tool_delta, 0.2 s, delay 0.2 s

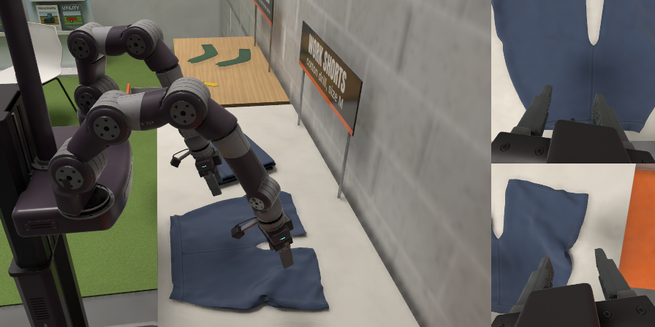R 111 836 867, 25 96 12, 42 0 -91, 61. L -73 841 1173, 33 95 0, 2 -1 -100, 59. Base. Camera 1857, 1 54 84, 100 -2 0

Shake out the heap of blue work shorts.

R500500500500500500500 L534434526500493500500 B500500500
